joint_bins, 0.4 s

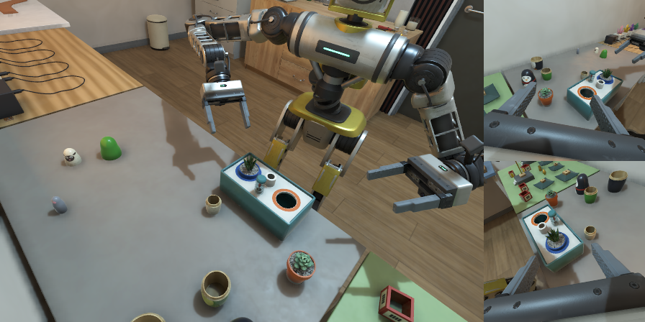R joints 30 74 -37 136 -100 43 -5, 383 -145 168, 43 67 -61, 85 -53 1, 90. L joints -10 39 29 129 -85 67 -48, 397 253 216, 62 -72 -30, -78 -59 -20, 93. Torso joints 352. Base. Camera 854 175 572, -64 -36 -68, -57 81 10

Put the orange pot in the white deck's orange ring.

117 166 136 132 169 104 99 208 165 132 59 127 26 114 220 204 129 128 128 128
